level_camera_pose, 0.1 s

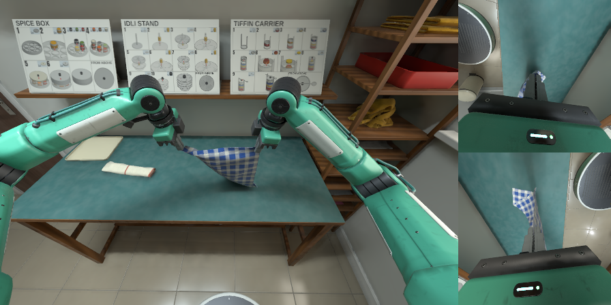R 99 362 420, -15 96 22, 0 22 -98, 2. L -171 362 432, 13 97 22, 0 -22 98, 2. Base. Head 0 42. Camera 1469, 0 67 74, 100 0 0
R525591355485596522500522402002 L457590358513597522500478598002 B500500500 E500500

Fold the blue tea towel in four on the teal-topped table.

R526582358483597518500518402000 L459582359514597518499481598000
